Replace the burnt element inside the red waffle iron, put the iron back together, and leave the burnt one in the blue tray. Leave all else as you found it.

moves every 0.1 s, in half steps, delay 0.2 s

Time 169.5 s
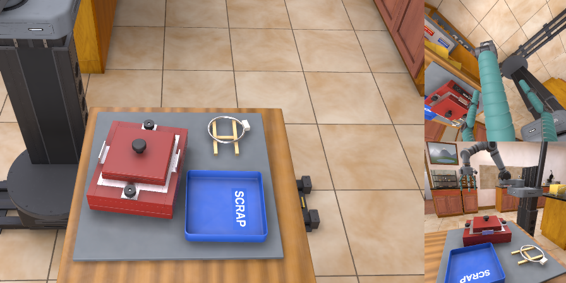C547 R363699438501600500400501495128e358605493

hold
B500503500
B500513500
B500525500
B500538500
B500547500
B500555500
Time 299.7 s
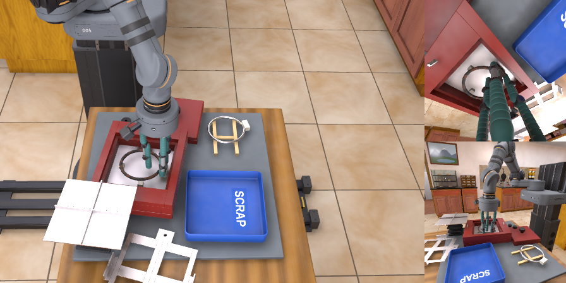C547 R477743457500600499599500490037e447631491

R498488499502500499500
R499488502482500501500
R499488504471500502500
R499488504478500502500
R498488501500500500500
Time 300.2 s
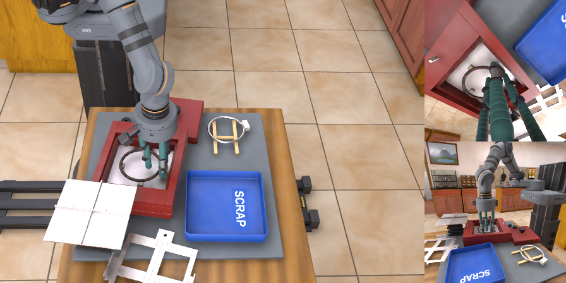C547 R477743458500600495599500490037e447630492

R497488497518500497500
R496488495526500497500
R496488495520500498500
R498488499502500499500
R499486502482500501500
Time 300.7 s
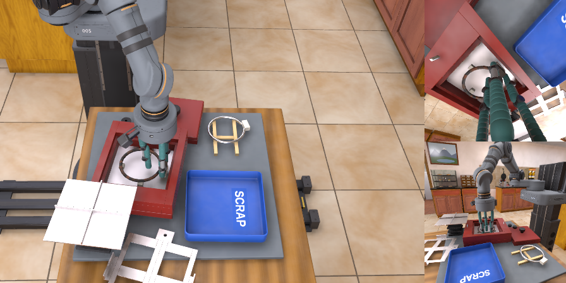C547 R477743457501600509600500490037e447633486

R499486504473500501500
R499486504477500500500
R498486501498500499500
R499488496516500497500
R499490496516500497500
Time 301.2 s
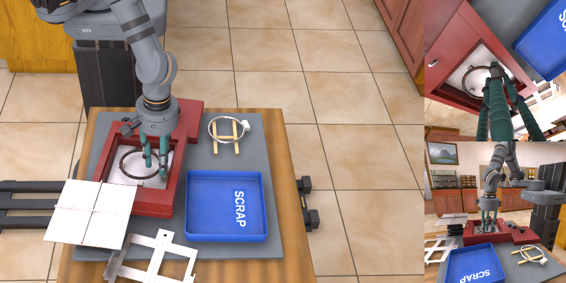C547 R477742458499600493599500490037e447629493

hold
hold
hold
hold
hold
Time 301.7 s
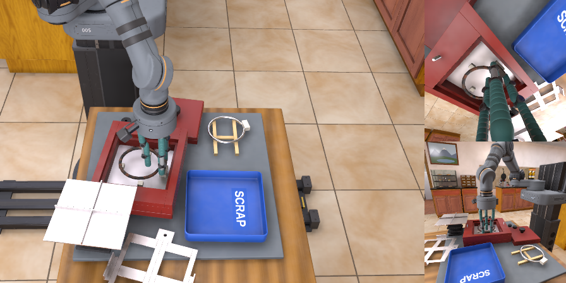C547 R477741457501600500599499490037e446629491

hold
hold
hold
R500498500
hold
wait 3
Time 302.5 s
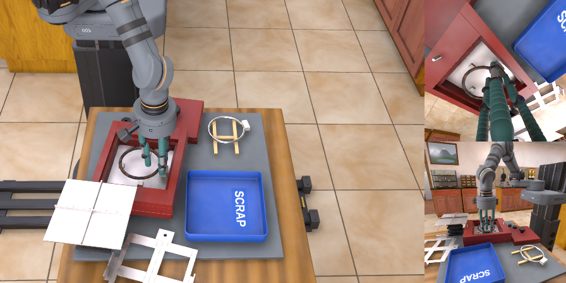C547 R477741457501600500599499490037e446629491

R500500500
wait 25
R500486500
R504470499
R521450492
R543440483501498498500
R570456469501498496500
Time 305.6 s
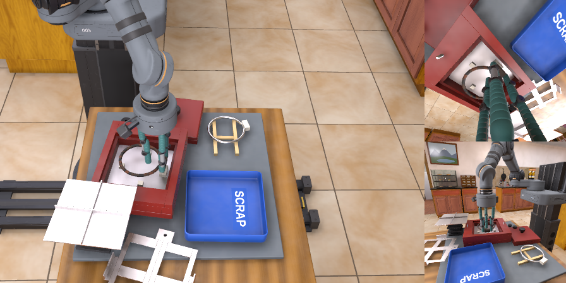C547 R479735457501600500599499490037e446626492

R591482461501498496500
R602500458500498494500
R606506457498498492500
R604508455498498492500
R600514457498500492500
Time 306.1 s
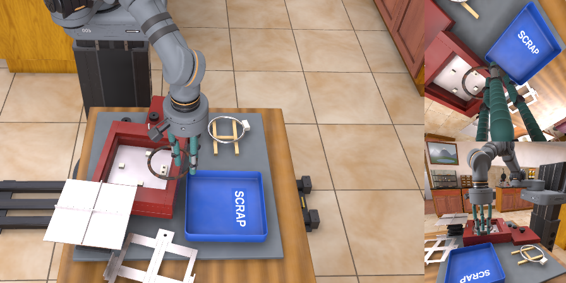C547 R503729447506600501599494492037e461633485

R594536458498500492500
R582556466498498492500
R555570476
R531574485
R512560490
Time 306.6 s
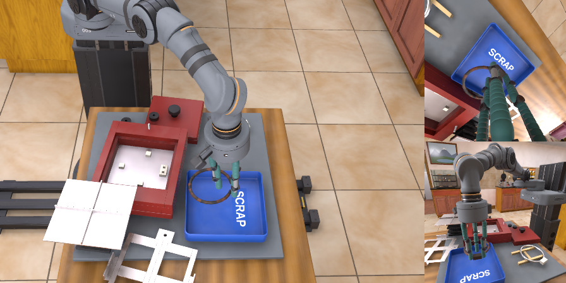C547 R525740438511599502599489493037e479653479

R503542495
R499524498
R500514500
R500506500
hold
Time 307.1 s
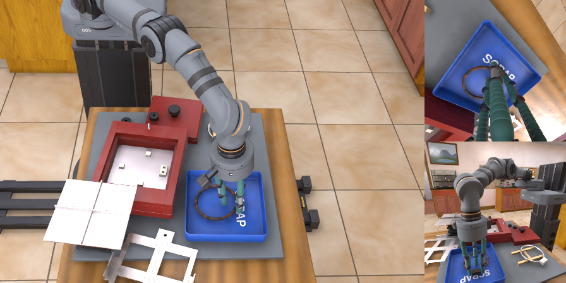C547 R527751436512599501599488493037e481661478

hold
R498502501500500500500
hold
hold
R500502500
hold
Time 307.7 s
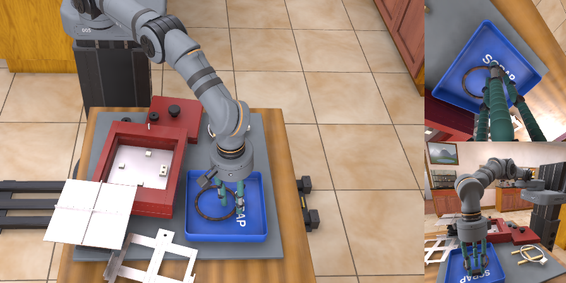C547 R527751436512599501599488493037e481661478

hold
hold
hold
hold
hold
hold
R500502500500500500515
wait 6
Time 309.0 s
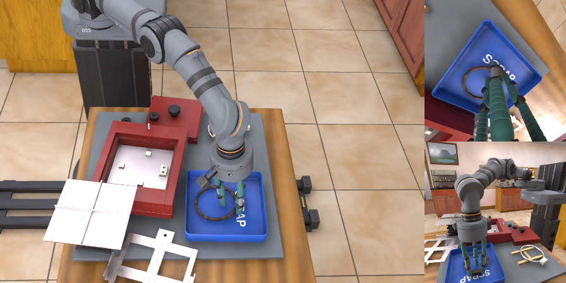C547 R527751436512599501599488493047e481661478

hold
R500494500
R498482499
R497462503e490480503
R495436510500498500500e486454508
